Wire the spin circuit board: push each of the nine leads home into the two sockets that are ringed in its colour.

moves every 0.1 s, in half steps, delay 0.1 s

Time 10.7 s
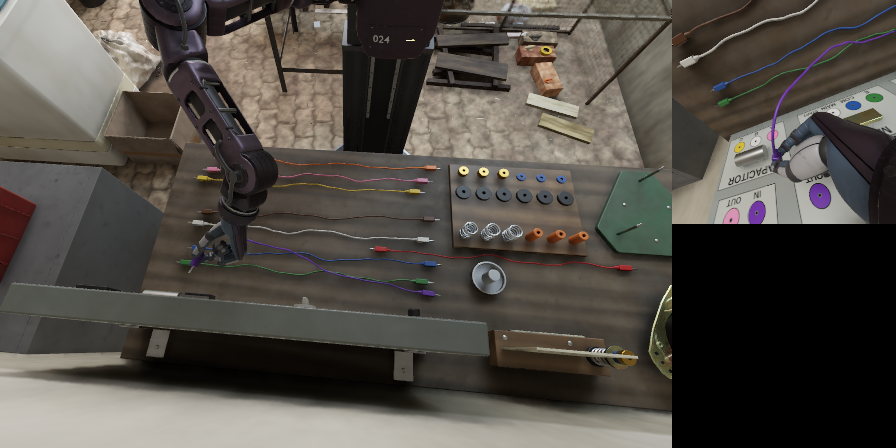C569 R430636286416521450535591479000t513531605i514550606m506538553r492536548l481535543e433583368

R417468484519476518500t503512496i501487495r500500499
R446478468514484512500
R472486458508490509500
R490494463504494504500t502513496i501486495
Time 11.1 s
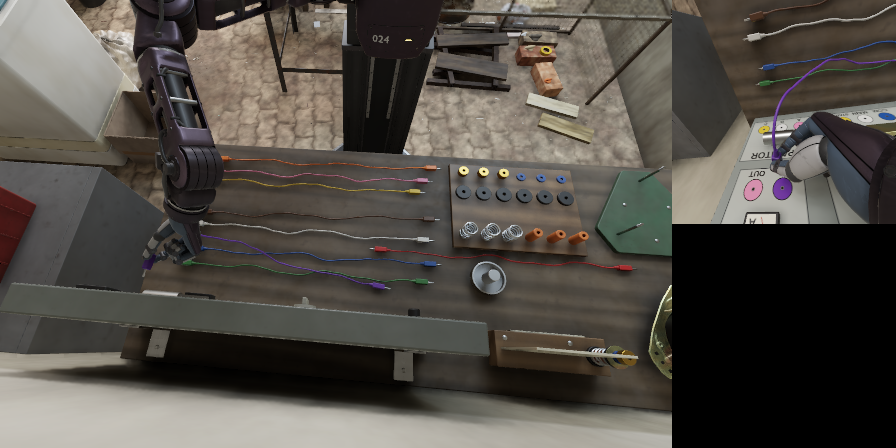C569 R415631281422520440527596496001t514531605i514550606m506538553r492536547l481535543e433584367

R498498477t502516494i502484493
R502498490t501514496i502487495
Rt501512496i502488496
hold
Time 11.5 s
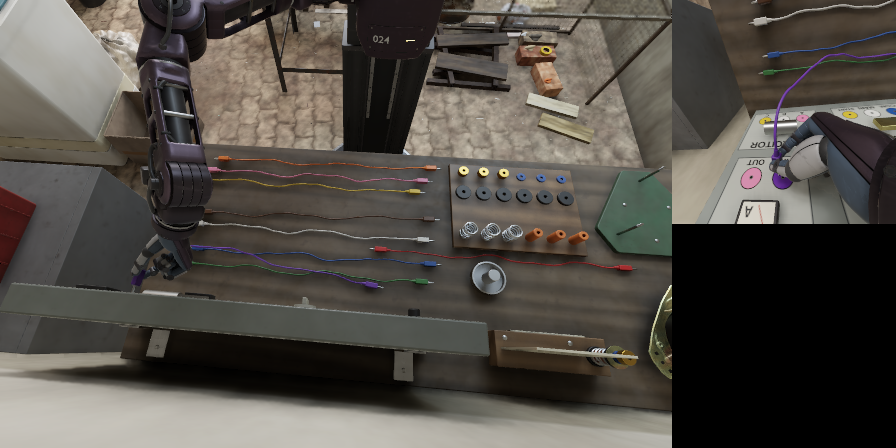C569 R414631276423520439526597498001t514531605i513550606m506538553r492536547l481535543e436585365

hold
Ri502487495
hold
R501498501503498500500
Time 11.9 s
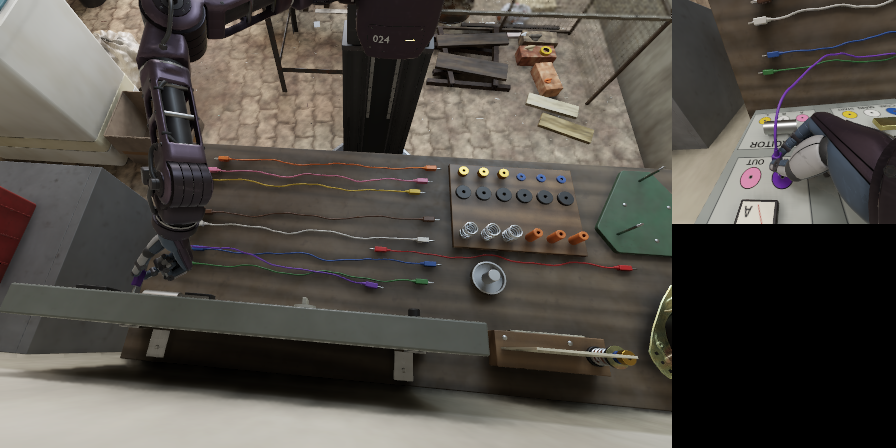C569 R414631276423519439526597498001t514531605i513550606m506538553r492536547l481535543e436585365

R503496497508494500500
R503494494513492499500
R503496494
R502498496t500512496
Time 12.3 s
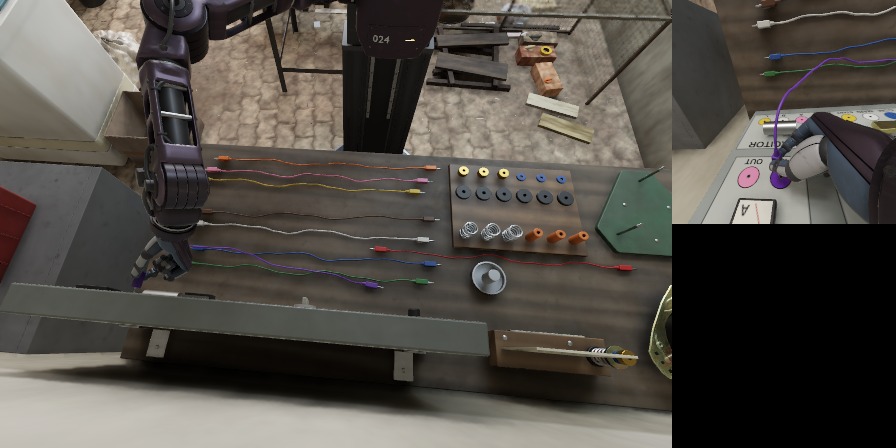C569 R414630275426524437527596505001t514531605i513550606m506538553r492536547l481535543e437585363

R502498496
R503498494
R503496492
R500496489
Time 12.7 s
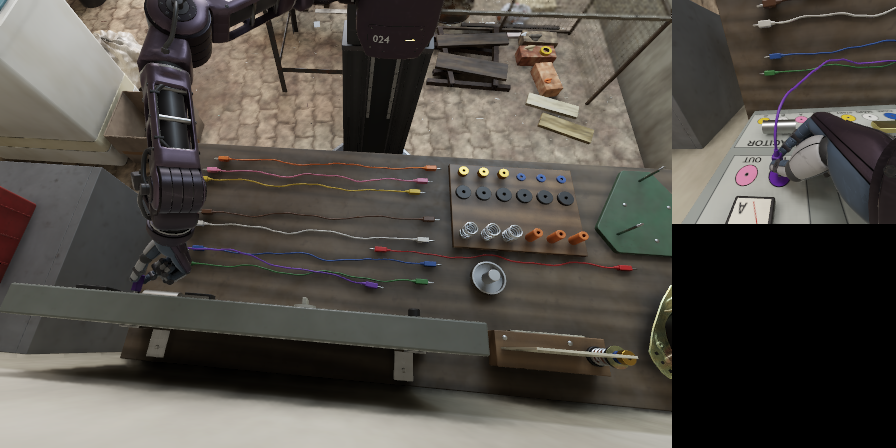C569 R414631273426524437527596505001t514531605i513550606m506538553r492536547l481535543e439585362

R500496489t499512496
R502498487t500515494i503484494
Rt500517493i503482493
Rt500520492i504480491
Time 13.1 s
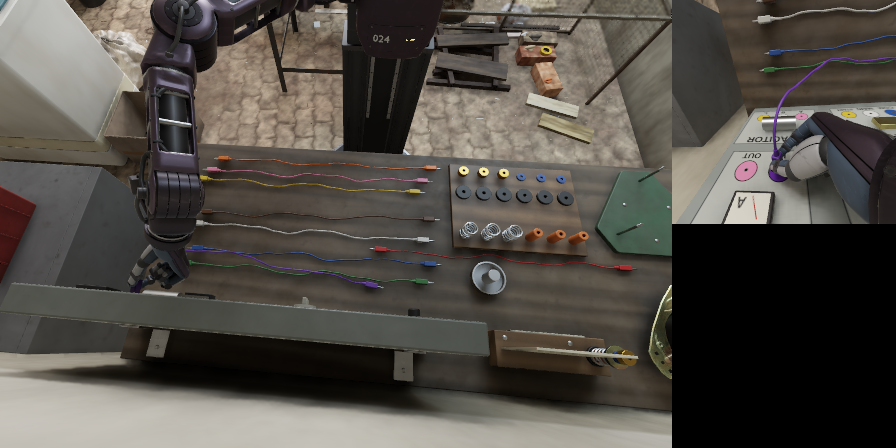C569 R414630272426524438527596505000t514531605i513550606m506538553r492536547l481535543e440586360

R502498496t500522491i504478490
Rt500524490i505475488
hold
R501498499t500515495i502484494
